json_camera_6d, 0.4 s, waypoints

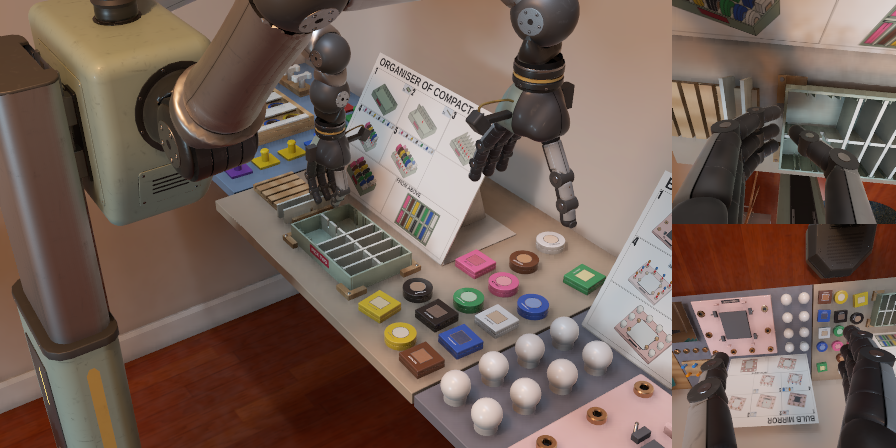R 243 -45 1143, 3 84 55, -53 -45 72, 126, tips 0 -75 145, 23 74 147, 0 74 147, -23 74 147. L -10 -57 1819, 1 82 58, 54 48 -69, 10, tips 0 15 145, 23 -13 147, 0 -13 147, -23 -12 147. Base. Camera 1020, -3 -84 -55
{"right": {"position": [0.243, -0.045, 1.143], "rotation": [-0.847, 0.311, -0.432, -0.532, -0.451, 0.717], "gripper": 0.126, "thumb": [0.000, -0.075, 0.145], "index": [0.023, 0.074, 0.147], "middle": [0.000, 0.074, 0.147], "ring": [-0.023, 0.074, 0.147]}, "left": {"position": [-0.010, -0.057, 1.819], "rotation": [0.841, -0.318, 0.438, 0.541, 0.483, -0.688], "gripper": 0.010, "thumb": [0.000, 0.015, 0.145], "index": [0.023, -0.013, 0.147], "middle": [0.000, -0.013, 0.147], "ring": [-0.023, -0.012, 0.147]}, "base": [0.000, 0.000, 0.000]}

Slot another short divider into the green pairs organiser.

{"right": {"position": [0.244, -0.045, 1.143], "rotation": [-0.847, 0.311, -0.431, -0.531, -0.452, 0.717], "gripper": 0.126, "thumb": [0.000, -0.075, 0.145], "index": [0.023, 0.074, 0.147], "middle": [0.000, 0.074, 0.147], "ring": [-0.023, 0.074, 0.147]}, "left": {"position": [-0.049, -0.093, 1.884], "rotation": [0.841, -0.315, 0.439, 0.539, 0.418, -0.731], "gripper": 0.009, "thumb": [0.000, 0.015, 0.144], "index": [0.023, -0.012, 0.147], "middle": [0.000, -0.013, 0.147], "ring": [-0.023, -0.012, 0.147]}, "base": [0.000, 0.000, 0.000]}
